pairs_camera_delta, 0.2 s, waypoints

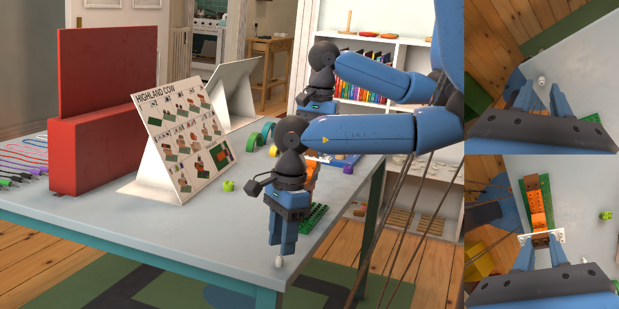R 201 -17 1342, -7 96 28, -91 -18 38, 31. L 99 178 1079, -7 96 29, -43 -29 86, 36. Base. Camera 520, 7 -96 -29

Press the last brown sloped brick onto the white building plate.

R: position x=-1 y=+7 z=+2 rotation rx=+0.0 ry=-0.1 rz=+0.0 grip=-30 | L: position x=+0 y=+0 z=+0 | base forward=+0 left=+0 turn_left=+0.0
